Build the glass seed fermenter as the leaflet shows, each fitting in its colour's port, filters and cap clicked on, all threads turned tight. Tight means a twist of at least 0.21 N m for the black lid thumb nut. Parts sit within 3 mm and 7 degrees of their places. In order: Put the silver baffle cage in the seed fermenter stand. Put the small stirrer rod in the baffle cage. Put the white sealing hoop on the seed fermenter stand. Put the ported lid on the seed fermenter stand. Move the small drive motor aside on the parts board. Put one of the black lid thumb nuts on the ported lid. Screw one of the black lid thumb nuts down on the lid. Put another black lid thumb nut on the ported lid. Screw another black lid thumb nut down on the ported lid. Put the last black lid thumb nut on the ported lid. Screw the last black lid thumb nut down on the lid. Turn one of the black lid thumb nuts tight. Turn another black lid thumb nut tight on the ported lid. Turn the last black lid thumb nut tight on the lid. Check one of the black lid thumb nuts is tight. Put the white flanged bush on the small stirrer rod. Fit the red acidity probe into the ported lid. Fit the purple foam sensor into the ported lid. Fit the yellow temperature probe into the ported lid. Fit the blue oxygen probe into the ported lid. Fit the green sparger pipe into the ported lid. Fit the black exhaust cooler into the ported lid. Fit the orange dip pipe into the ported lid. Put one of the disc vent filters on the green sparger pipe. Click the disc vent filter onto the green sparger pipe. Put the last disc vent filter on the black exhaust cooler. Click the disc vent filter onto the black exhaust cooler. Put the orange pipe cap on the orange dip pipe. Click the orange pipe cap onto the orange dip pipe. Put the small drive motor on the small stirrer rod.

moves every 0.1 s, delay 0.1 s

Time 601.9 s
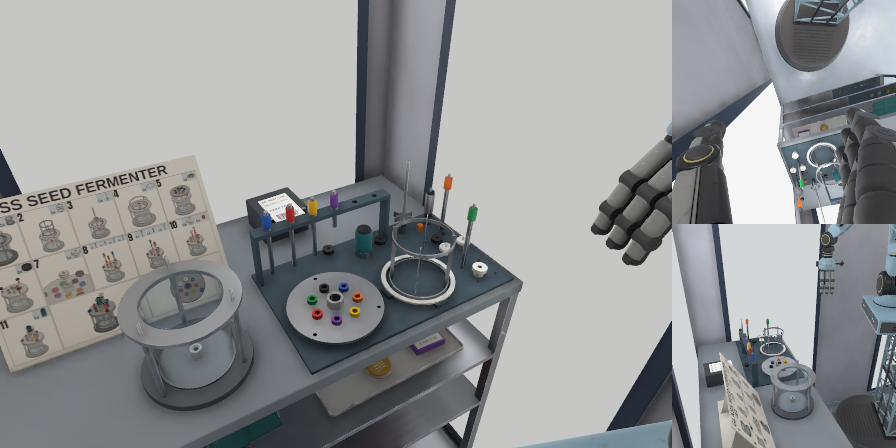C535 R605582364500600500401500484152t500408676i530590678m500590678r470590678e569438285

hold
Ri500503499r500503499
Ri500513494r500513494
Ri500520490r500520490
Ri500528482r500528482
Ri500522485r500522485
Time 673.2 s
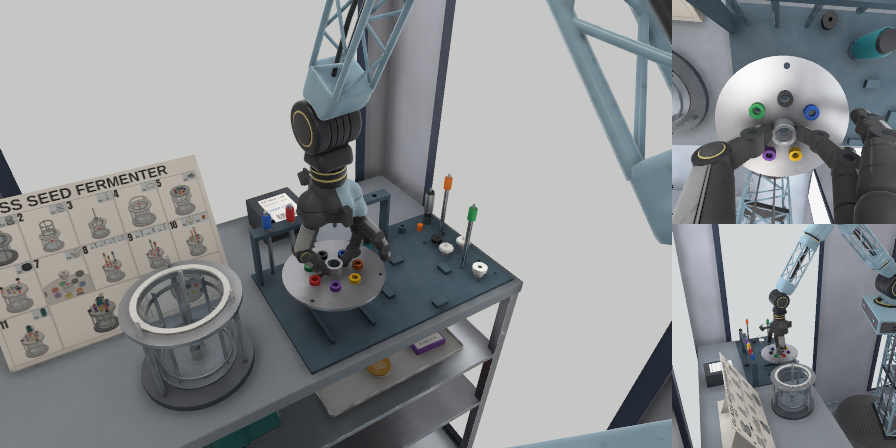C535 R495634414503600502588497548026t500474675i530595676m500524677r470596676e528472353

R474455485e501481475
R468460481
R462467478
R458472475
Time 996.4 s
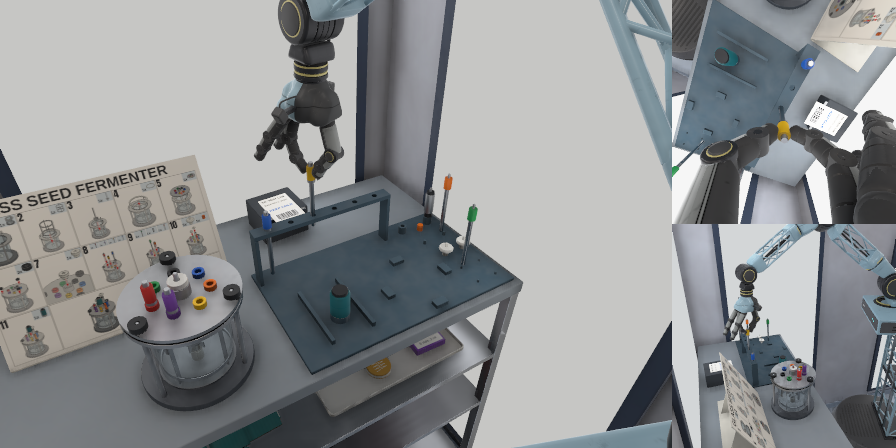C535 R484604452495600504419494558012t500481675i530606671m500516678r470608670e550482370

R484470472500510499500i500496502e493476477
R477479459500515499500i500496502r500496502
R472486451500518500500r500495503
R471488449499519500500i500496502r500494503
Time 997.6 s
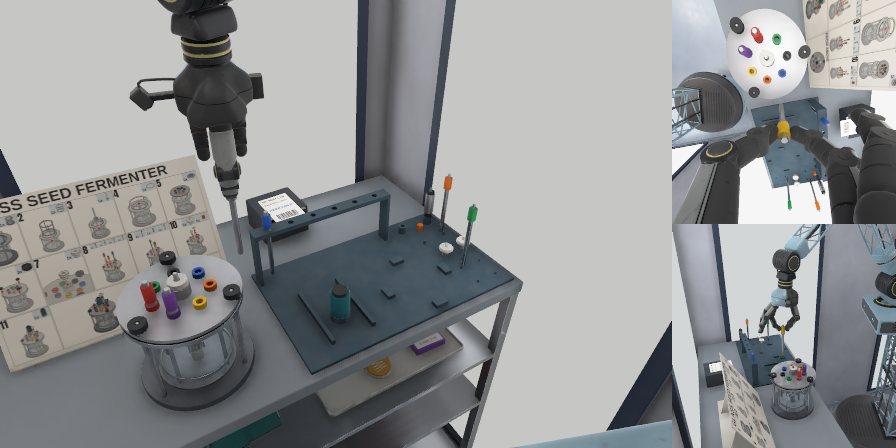C535 R453582395499600505479494598012t500481675i530596676m500516678r470594676e533455331

R474489454500517500500
R478492461500515500500
R485500472499510500500
R491509485499505500500
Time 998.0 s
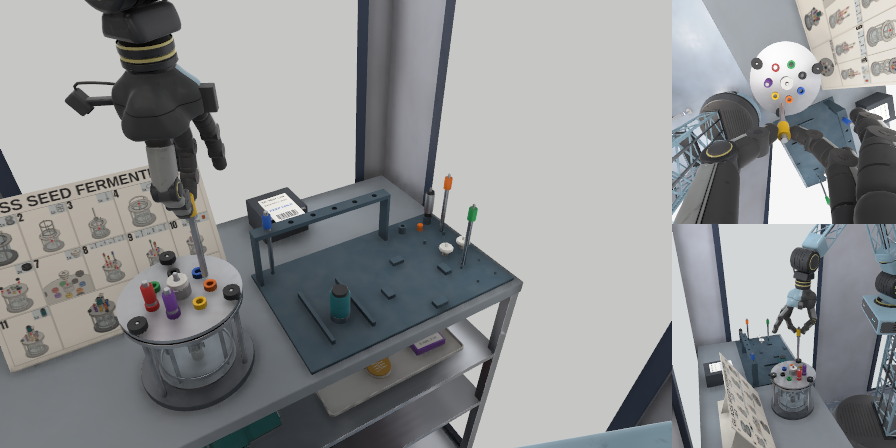C535 R445579380500600506499494600012t500481675i530595677m500516678r470594676e529452323

R497513495e497504506
R500510500
R501506500
R500503500
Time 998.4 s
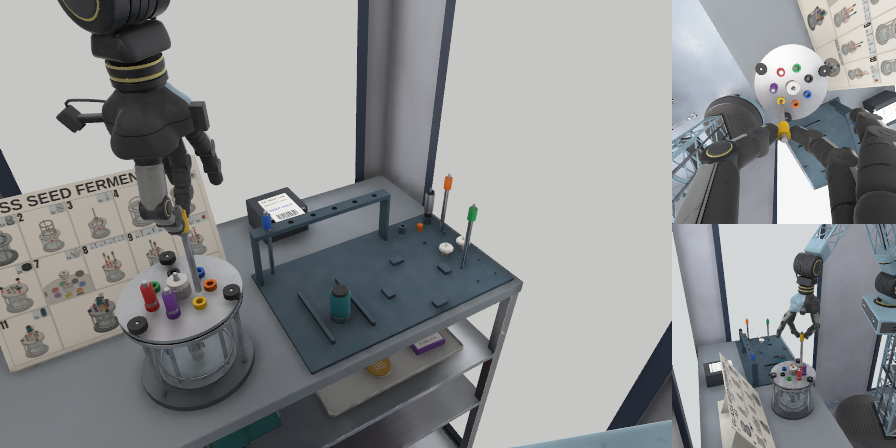C535 R444584378500600505501495600012t500481675i530595677m500516678r470594676e527453324

R500502500
hold
hold
hold
R500504500500501501500
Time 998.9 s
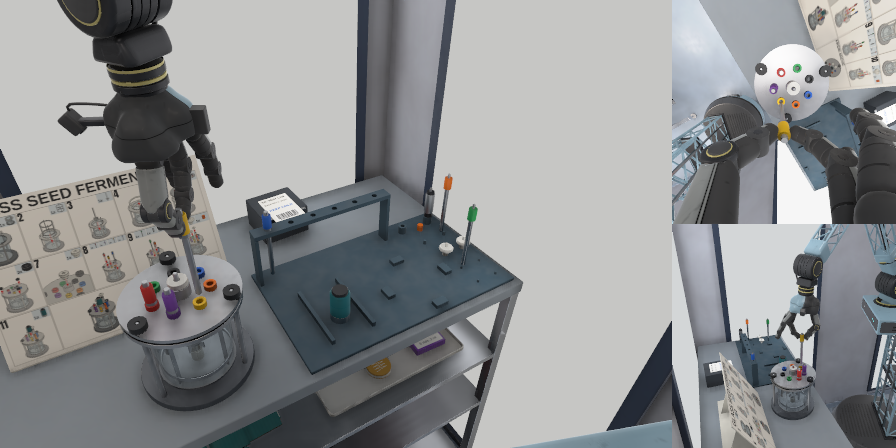C535 R444584378500600505501495600012t500481675i530595677m500516678r470594676e527454324

R499509501
R499510501500500501500
R499508500
R500507499
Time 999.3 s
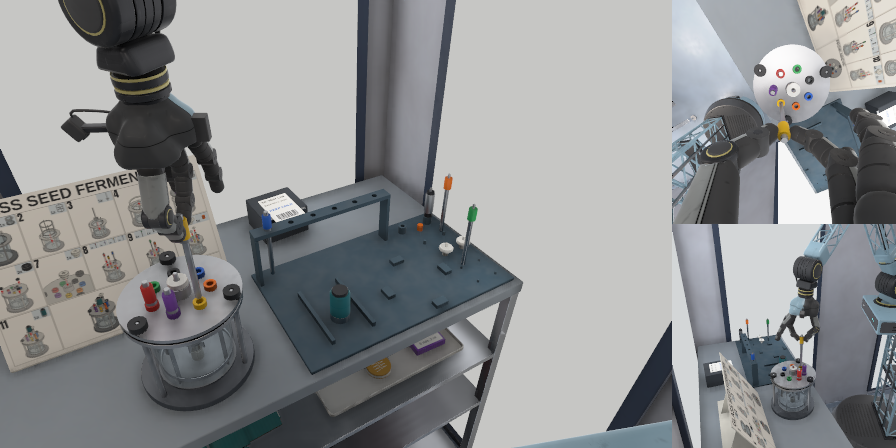C535 R443587378499600505501495600012t500481675i530595677m500516678r470594676e526454325

R501506500
R500504500
R500503500
hold
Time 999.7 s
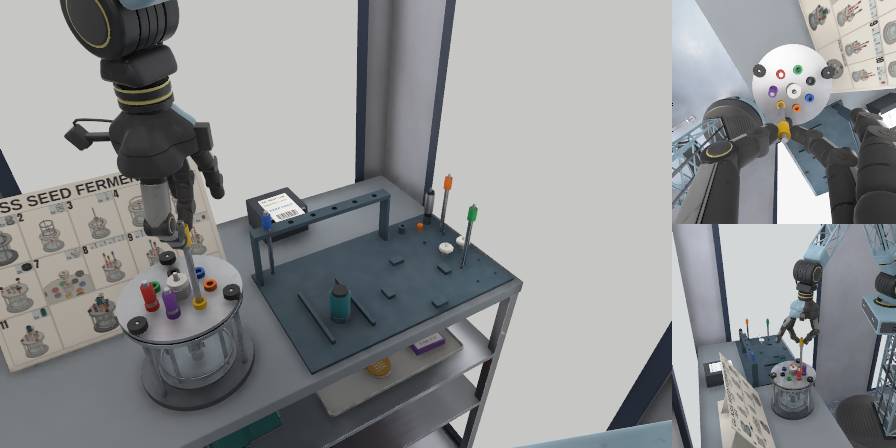C535 R443590378499600505501495600012t500481675i530595677m500516678r470594676e525455326

hold
hold
hold
R500507500
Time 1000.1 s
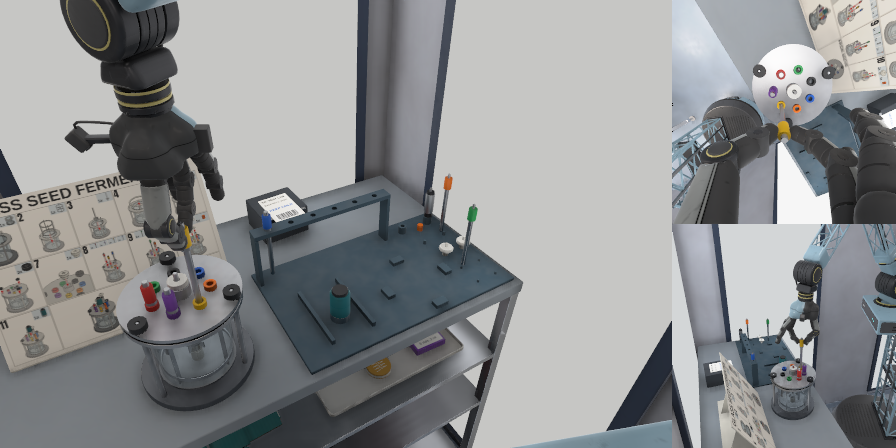C535 R443590378499600505501495600012t500481675i530595677m500516678r470594676e525455326

R500516500
R500525500
R501529500
R501531500
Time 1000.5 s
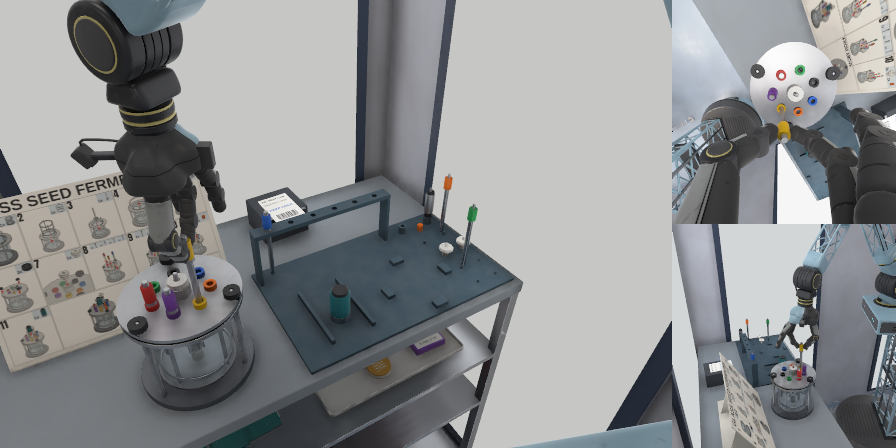C535 R443599378499600505501495600012t500481675i530595677m500516678r470594676e522458329

R501531500
R500529500
R500525499
R501518499
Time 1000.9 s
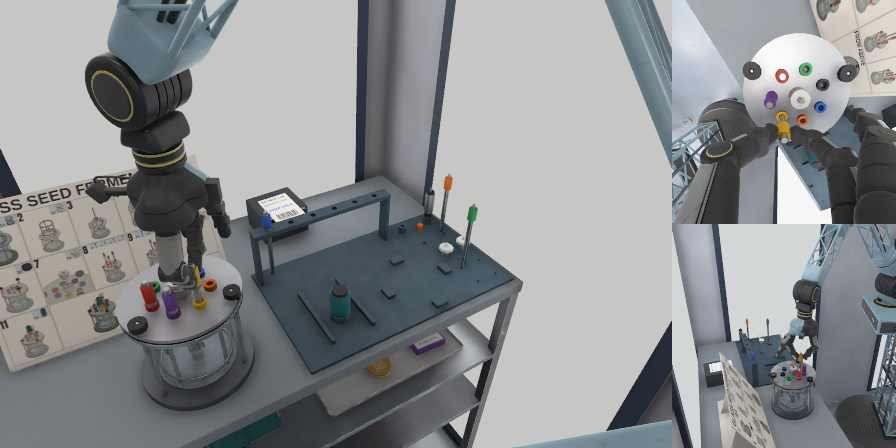C535 R443610378499600505501495600012t500481675i530595677m500516678r470594676e518462333

R501512500
R501509500
R500507500
R500505500
